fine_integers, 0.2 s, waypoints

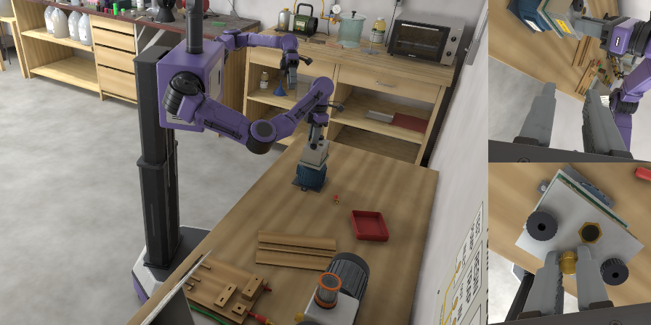R 527 -7 195, 0 -1 -100, 48 -88 1, 18. L 416 201 330, 19 -80 -57, 15 -55 82, 30. Base. Camera 451 -1417 934, -11 84 -53, 98 17 6
52720,-716,19492,30360,7702,-21,1804,41580,20067,33031,21681,2736,1231,3015,0,0,0

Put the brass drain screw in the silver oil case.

52663,-667,19590,31299,-1375,125,0,41500,20049,33089,21682,2731,1242,3015,-2,0,-1
